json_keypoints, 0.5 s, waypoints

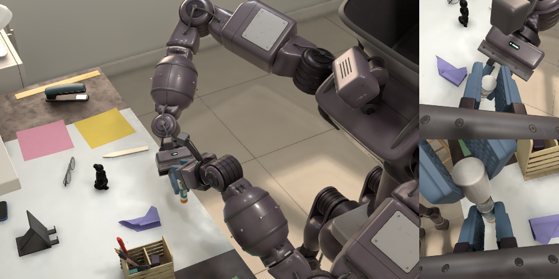R 674 -199 106, 17 85 -50, 98 -21 -2, 17. L 678 -187 183, 24 -83 -50, -96 -28 0, 20. Camera 1140 818 1198, -37 -68 -64, -88 48 -1
{"right": {"points": [653.9, -301.4, 165.9, 656.0, -195.3, 106.8, 692.5, -203.0, 106.1]}, "left": {"points": [649.2, -87.1, 242.1, 659.2, -192.7, 182.5, 697.3, -181.7, 182.7]}}

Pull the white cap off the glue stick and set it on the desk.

{"right": {"points": [653.8, -301.5, 166.0, 659.8, -196.3, 106.8, 688.6, -202.3, 106.3]}, "left": {"points": [635.1, -37.3, 201.2, 655.6, -140.5, 141.7, 683.7, -130.7, 141.8]}}
